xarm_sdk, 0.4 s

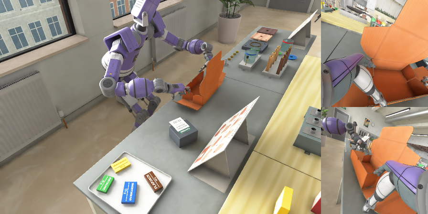R 484 -154 70, 5 41 -91, 69 65 33, 95, tips 15 -8 124, 24 101 126, 7 102 125, -10 41 66. L 564 137 90, -15 -78 -60, -98 5 18, 96, tips 15 12 123, 23 -98 126, 6 -108 125, -10 -40 66. Base. Camera 969 -1257 925, -39 68 -62, 88 48 -3
right.set_servo_cartesian([484.0, -154.2, 69.7, 160.2, -14.4, 138.4])
right.set_gripper_position(842)
right.move_thumb(15.1, -8.5, 124.2)
right.move_index(23.7, 100.8, 125.9)
right.move_middle(6.7, 102.4, 125.5)
right.move_ring(-10.2, 40.5, 65.9)
left.set_servo_cartesian([564.4, 137.2, 89.8, 163.5, -51.1, -80.2])
left.set_gripper_position(850)
left.move_thumb(14.8, 12.4, 122.9)
left.move_index(23.1, -98.0, 126.4)
left.move_middle(6.4, -107.7, 124.8)
left.move_ring(-9.8, -40.4, 66.0)
base.move(0.0, 0.0, 0.0)

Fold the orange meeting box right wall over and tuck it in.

right.set_servo_cartesian([493.4, -154.8, 62.7, 160.6, -14.3, 138.2])
right.set_gripper_position(830)
right.move_thumb(15.2, -8.4, 124.3)
right.move_index(23.3, 102.3, 124.1)
right.move_middle(6.7, 102.6, 125.5)
right.move_ring(-10.2, 40.6, 65.9)
left.set_servo_cartesian([563.2, 137.4, 84.1, 161.7, -50.6, -79.1])
left.move_thumb(15.0, 11.7, 123.3)
left.move_index(13.1, -94.5, 126.5)
left.move_middle(11.5, -110.2, 125.3)
left.move_ring(-10.0, -40.3, 66.3)
